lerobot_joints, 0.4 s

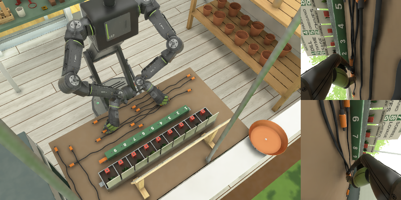R joints 82 36 -129 104 22 -94 76, 474 -326 828, 1 -79 -62, 100 0 2, 2, tips 14 34 124, 16 57 125, 6 45 62, -10 43 56, -22 42 51. L joints 76 5 -123 90 26 -99 71, 490 97 814, 22 76 -61, -96 27 0, 5, tips 15 -31 124, 16 -59 126, 7 -44 74, -10 -40 66, -21 -39 60. Torso joints 442. Base. Camera 1137 -503 2206, -43 31 -85, 55 83 3
{"right_j1.pos": 82.1, "right_j2.pos": 36.1, "right_j3.pos": -128.9, "right_j4.pos": 104.3, "right_j5.pos": 22.2, "right_j6.pos": -94.3, "right_j7.pos": 76.3, "right_grip.pos": 3, "right_thumb_x.pos": 14.4, "right_thumb_y.pos": 33.7, "right_thumb_z.pos": 123.8, "right_index_x.pos": 16.1, "right_index_y.pos": 57.2, "right_index_z.pos": 125.3, "right_middle_x.pos": 6.4, "right_middle_y.pos": 45.0, "right_middle_z.pos": 62.0, "right_ring_x.pos": -10.2, "right_ring_y.pos": 43.3, "right_ring_z.pos": 55.6, "right_little_x.pos": -22.0, "right_little_y.pos": 41.6, "right_little_z.pos": 51.1, "left_j1.pos": 75.7, "left_j2.pos": 4.9, "left_j3.pos": -123.1, "left_j4.pos": 89.7, "left_j5.pos": 26.3, "left_j6.pos": -98.7, "left_j7.pos": 71.2, "left_grip.pos": 5, "left_thumb_x.pos": 15.4, "left_thumb_y.pos": -31.3, "left_thumb_z.pos": 124.0, "left_index_x.pos": 16.0, "left_index_y.pos": -59.1, "left_index_z.pos": 125.9, "left_middle_x.pos": 6.6, "left_middle_y.pos": -44.0, "left_middle_z.pos": 73.9, "left_ring_x.pos": -9.7, "left_ring_y.pos": -40.4, "left_ring_z.pos": 66.2, "left_little_x.pos": -21.4, "left_little_y.pos": -38.6, "left_little_z.pos": 59.6, "t1.pos": 442.5, "forward.pos": 0.0, "left.pos": 0.0, "turn_left.pos": 0.0}

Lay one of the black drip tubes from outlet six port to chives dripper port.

{"right_j1.pos": 82.1, "right_j2.pos": 36.1, "right_j3.pos": -128.9, "right_j4.pos": 104.3, "right_j5.pos": 22.2, "right_j6.pos": -94.3, "right_j7.pos": 76.3, "right_grip.pos": 0, "right_thumb_x.pos": 15.5, "right_thumb_y.pos": 44.2, "right_thumb_z.pos": 120.5, "right_index_x.pos": 17.9, "right_index_y.pos": 47.0, "right_index_z.pos": 121.3, "right_middle_x.pos": 6.4, "right_middle_y.pos": 45.1, "right_middle_z.pos": 62.0, "right_ring_x.pos": -10.3, "right_ring_y.pos": 43.6, "right_ring_z.pos": 55.2, "right_little_x.pos": -21.6, "right_little_y.pos": 41.5, "right_little_z.pos": 51.4, "left_j1.pos": 75.7, "left_j2.pos": 4.9, "left_j3.pos": -123.2, "left_j4.pos": 89.7, "left_j5.pos": 26.4, "left_j6.pos": -98.7, "left_j7.pos": 71.2, "left_grip.pos": 0, "left_thumb_x.pos": 15.8, "left_thumb_y.pos": -42.7, "left_thumb_z.pos": 121.2, "left_index_x.pos": 17.5, "left_index_y.pos": -44.6, "left_index_z.pos": 122.0, "left_middle_x.pos": 6.6, "left_middle_y.pos": -44.1, "left_middle_z.pos": 72.5, "left_ring_x.pos": -9.7, "left_ring_y.pos": -40.4, "left_ring_z.pos": 64.1, "left_little_x.pos": -20.9, "left_little_y.pos": -39.6, "left_little_z.pos": 58.1, "t1.pos": 442.5, "forward.pos": -0.1, "left.pos": -0.1, "turn_left.pos": 0.0}
